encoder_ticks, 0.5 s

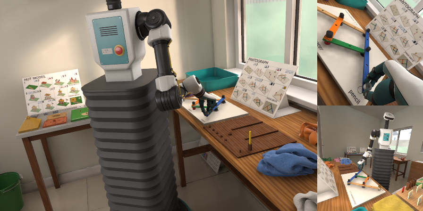R joints -33 10 118 -19 -58 49, 258 -325 63, 0 -1 -100, 82 -57 0, 12, tips 15 33 124, 24 59 125, 6 59 125, -10 43 55, -22 42 50. Torso joints 443. Base. Camera -1136 -571 634, 88 33 -34, 31 -94 -12
1674,2167,3393,1835,1388,2604,12,15,33,124,24,59,125,6,59,125,-10,43,55,-22,42,50,443,0,0,2048

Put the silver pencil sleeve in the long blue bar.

1673,2168,3396,1836,1387,2604,25,15,25,124,24,67,125,6,68,125,-10,41,59,-22,40,54,443,0,0,2048
